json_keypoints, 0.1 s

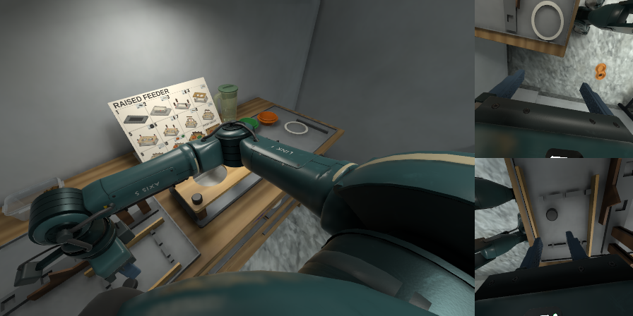R 343 85 101, 0 -1 -100, 95 31 -1, 47. L 242 413 278, 1 0 -100, -98 -18 -1, 110. Base. Head -34 42. Camera 99 -47 534, 62 -41 -67, -56 -83 0
{"right": {"points": [343.4, 86.3, 220.5, 311.1, 74.4, 100.8, 374.6, 94.9, 100.2]}, "left": {"points": [241.4, 412.8, 398.2, 178.3, 401.5, 277.7, 306.3, 424.5, 278.7]}, "base": [0.0, 0.0, 0.000], "head": [-0.590, 0.733]}

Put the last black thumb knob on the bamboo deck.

{"right": {"points": [334.5, 111.8, 209.9, 304.4, 97.2, 89.9, 365.2, 124.8, 89.9]}, "left": {"points": [241.3, 413.0, 398.1, 178.2, 401.7, 277.6, 306.2, 424.6, 278.6]}, "base": [0.0, 0.1, 0.000]}
